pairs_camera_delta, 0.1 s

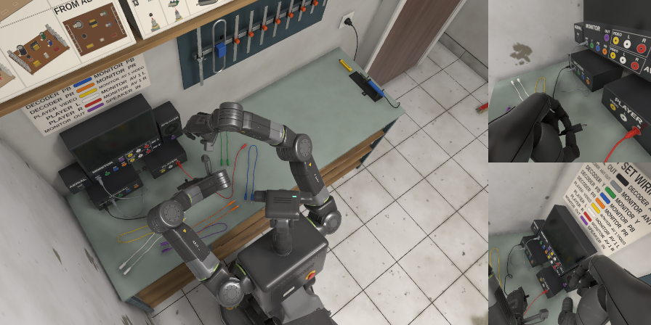R -152 -72 1230, -6 44 89, -91 -40 13, 8, tips 18 31 106, 18 64 108, 7 43 74, -10 40 66, -22 39 60. L -245 95 1600, -29 -1 96, 88 -40 26, 0, tips 18 -35 106, 19 -57 108, 7 -45 63, -10 -43 56, -22 -42 51. Base. Camera 1604, 6 -44 -89

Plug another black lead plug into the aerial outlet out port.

R: position x=-1 y=+0 z=+1 rotation rx=+0.0 ry=+0.1 rz=+0.0 grip=+1 thumb thumb_x=+0 thumb_y=+0 thumb_z=+0 index index_x=+0 index_y=+0 index_z=+0 middle middle_x=+0 middle_y=+0 middle_z=+0 ring ring_x=+0 ring_y=+0 ring_z=+0 little little_x=+0 little_y=+0 little_z=+0 | L: position x=-5 y=+21 z=+47 rotation rx=+0.2 ry=-2.3 rz=-4.6 grip=-1 thumb thumb_x=+1 thumb_y=-4 thumb_z=-2 index index_x=+0 index_y=+4 index_z=-2 middle middle_x=+0 middle_y=+0 middle_z=+0 ring ring_x=+0 ring_y=+1 ring_z=+1 little little_x=+0 little_y=+0 little_z=+0 | base forward=+0 left=+0 turn_left=+0.0
